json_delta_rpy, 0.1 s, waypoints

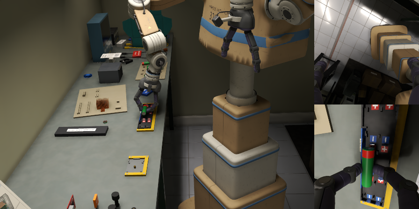R 385 -164 42, 26 -15 -95, -83 48 -30, 12, tips 0 -13 146, 0 16 146. L 260 305 374, 0 0 -100, 0 -100 0, 126, tips 0 75 146, 0 -74 147. Base. Camera 853 1050 730, -35 -81 -46, -90 43 -8

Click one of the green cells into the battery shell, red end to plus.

{"right": {"position": {"x": 0.0, "y": 0.0, "z": -2.0}, "rotation": {"roll": 0.1, "pitch": 0.3, "yaw": -0.5}, "grip": 0.00, "thumb": {"thumb_x": 0.0, "thumb_y": 16.5, "thumb_z": -7.7}, "index": {"index_x": 0.0, "index_y": -23.7, "index_z": -11.6}}, "left": {"position": {"x": 0.1, "y": 0.1, "z": -0.3}, "rotation": {"roll": 0.0, "pitch": -0.1, "yaw": 0.0}}, "base": {"forward": 0.1, "left": 0.1, "turn_left": 0.1}}
